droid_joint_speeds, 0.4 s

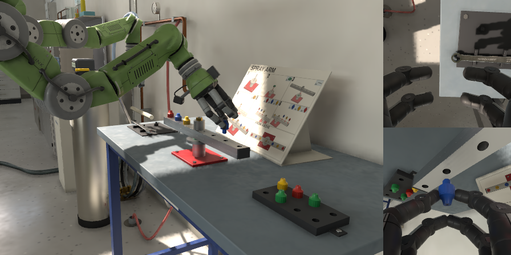R joints -13 -2 34 87 109 114 101, 585 -224 147, 46 -46 -76, 71 70 0, 15, tips 19 -15 145, 18 16 146, -18 5 141, -18 -5 141. L joints 27 22 58 25 131 133 -165, 561 441 158, -1 -1 -100, 2 -100 1, 35, tips 19 25 130, 18 -25 131, -18 -25 130, -18 25 130. Torso joints 755. Base. Camera 86 -923 328, 47 85 -23, 88 -48 1

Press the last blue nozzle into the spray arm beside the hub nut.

[-0.28, 0.13, -0.07, -0.16, -0.15, 0.08, 0.22, 1.00, 0.000, 0.000, 0.000, 0.000, 0.000, 0.000, 0.000, 0.000, 0.000, 0.000, 0.000, 0.000, 0.00, -0.01, 0.01, 0.00, 0.00, 0.00, 0.00, 0.73, 0.000, 0.000, 0.000, 0.000, 0.000, 0.000, 0.000, 0.000, 0.000, 0.000, 0.000, 0.000, 0.000, 0.000, 0.000, 0.000]
